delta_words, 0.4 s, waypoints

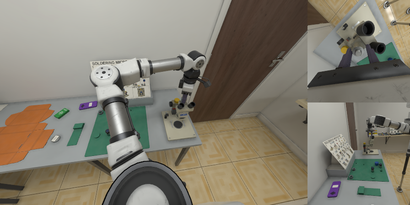R 177 412 435, 0 100 0, -32 0 -95, 43. Base. Camera 678, 0 72 70, 100 0 0

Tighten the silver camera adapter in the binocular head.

R right 0 ccw 52 B500500500
